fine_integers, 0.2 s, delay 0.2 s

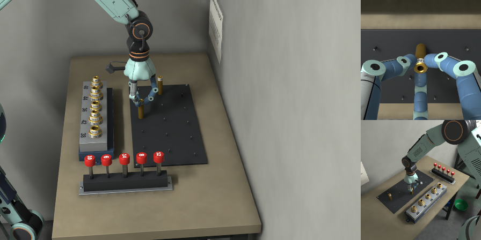R 452 238 65, 0 0 -100, 14 99 0, 13, tips 0 -15 146, 12 6 146, -13 7 146. Base. Camera 1002 -1280 1028, -22 81 -54, 96 27 1
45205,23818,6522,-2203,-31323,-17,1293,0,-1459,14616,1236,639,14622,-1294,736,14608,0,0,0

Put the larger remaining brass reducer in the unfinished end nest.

44664,22222,11522,-2202,-31328,-21,29,0,-689,14243,144,169,14045,-277,187,14040,-2,-1,0
